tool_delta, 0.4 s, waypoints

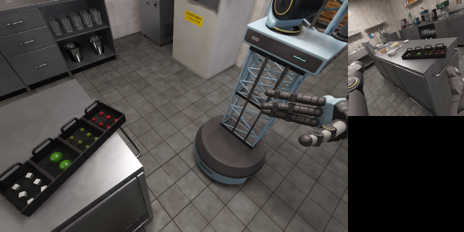R 294 343 292, -100 7 -1, 2 40 92, 152, tips 0 -93 176, 30 122 160, 0 90 178, -30 122 160. Camera 679, 3 76 65, 100 -4 0

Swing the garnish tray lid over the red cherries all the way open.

R506528548500500500482t500514500i500503497m500486500r500503497
